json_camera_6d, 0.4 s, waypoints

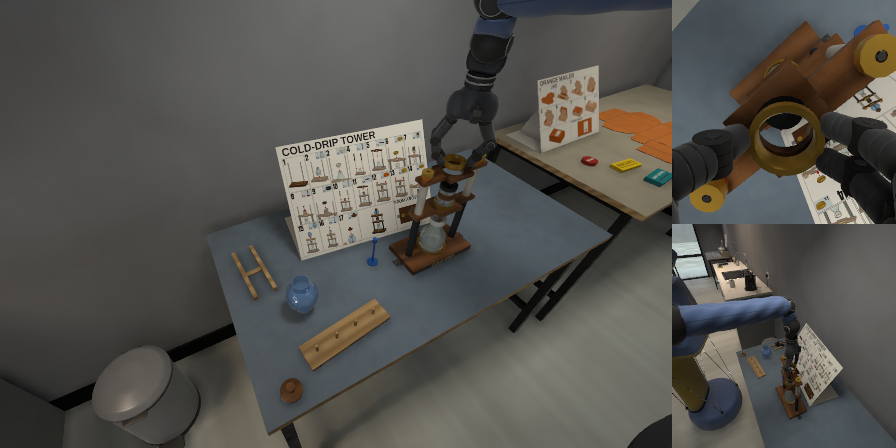R 312 -172 797, 1 73 69, -95 -20 22, 50, tips 0 -37 176, 15 36 178, -15 36 178. Base. Head -10 43. Camera 773, 0 -73 -69
{"arm": {"position": [0.312, -0.172, 0.797], "rotation": [-0.299, 0.658, -0.691, -0.954, -0.201, 0.221], "gripper": 0.050, "thumb": [0.000, -0.037, 0.176], "index": [0.015, 0.036, 0.178], "middle": [-0.015, 0.036, 0.178]}, "base": [0.000, 0.000, 0.000], "head": [-0.178, 0.752]}

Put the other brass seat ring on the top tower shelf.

{"arm": {"position": [0.312, -0.163, 0.801], "rotation": [-0.299, 0.656, -0.693, -0.954, -0.198, 0.225], "gripper": 0.035, "thumb": [0.000, -0.027, 0.174], "index": [0.015, 0.027, 0.176], "middle": [-0.015, 0.027, 0.176]}, "base": [0.000, 0.000, 0.000], "head": [-0.181, 0.754]}
